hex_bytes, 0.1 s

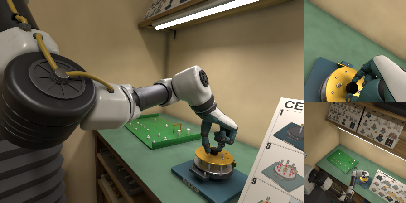R 193 225 473, 0 100 0, 95 0 32, 14, tips 15 27 124, 16 66 125, 7 45 70, -10 42 62, -21 41 55. Base. Camera 323, 1 19 98, 100 -4 0

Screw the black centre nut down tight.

800800800800800800D8C7BF80D80783C7F4802800800800800800800800800800800800800
